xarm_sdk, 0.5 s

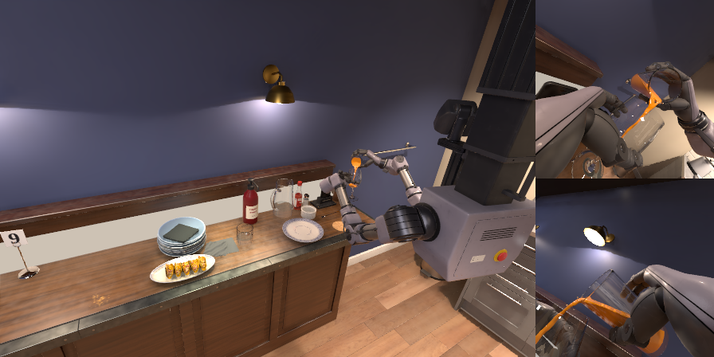R 770 -34 318, 50 72 -48, 41 29 87, 53, tips 15 11 124, 23 78 125, 5 80 126, -14 81 122, -34 77 109. L 692 4 233, -9 -98 -18, -100 9 0, 74, tips 15 -6 125, 25 -94 126, 5 -96 125, -15 -91 121, -37 -91 108. Base. Camera -573 837 864, 88 -22 -41, -22 -97 5
right.set_servo_cartesian([770.3, -34.4, 318.3, 118.9, -8.3, 140.5])
right.set_gripper_position(469)
right.move_thumb(14.6, 11.3, 124.3)
right.move_index(23.3, 78.4, 125.0)
right.move_middle(5.0, 80.1, 125.5)
right.move_ring(-13.8, 80.8, 122.0)
right.move_little(-34.3, 76.9, 109.3)
left.set_servo_cartesian([691.7, 3.7, 233.4, 179.4, -79.8, -94.4])
left.set_gripper_position(651)
left.move_thumb(15.1, -6.2, 125.5)
left.move_index(24.8, -93.9, 125.9)
left.move_middle(5.0, -95.5, 124.8)
left.move_ring(-14.8, -91.5, 121.2)
left.move_little(-37.2, -90.7, 108.3)
base.move(0.0, 0.0, 0.0)

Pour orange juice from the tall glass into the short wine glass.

right.set_servo_cartesian([770.3, -33.8, 323.2, 118.6, -4.3, 140.5])
right.set_gripper_position(340)
right.move_thumb(16.8, 45.7, 116.4)
right.move_index(22.5, 62.4, 122.2)
right.move_middle(5.0, 68.8, 123.3)
right.move_ring(-13.9, 77.5, 121.7)
right.move_little(-34.5, 75.8, 109.4)
left.set_servo_cartesian([692.3, 3.7, 234.1, 179.6, -79.8, -94.6])
left.set_gripper_position(519)
left.move_thumb(18.2, -33.2, 123.4)
left.move_index(24.8, -79.8, 127.5)
left.move_middle(4.0, -85.5, 124.3)
left.move_ring(-15.0, -91.7, 121.2)
left.move_little(-37.7, -91.1, 108.3)
base.move(-0.1, 0.2, 0.0)
